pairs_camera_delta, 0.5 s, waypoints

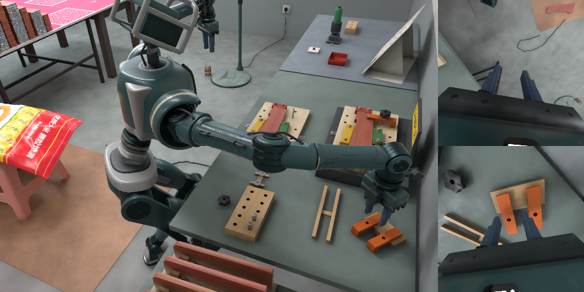R 436 193 994, 4 79 61, 44 53 -72, 41. L -45 -444 1618, 3 80 60, -52 -50 69, 41. Base. Camera 1605, -3 -80 -60

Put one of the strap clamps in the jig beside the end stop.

R: position x=+0 y=+6 z=+1 rotation rx=-0.4 ry=+0.6 rz=+0.1 | L: position x=+0 y=+0 z=+0 | base forward=+0 left=+0 turn_left=+0.0
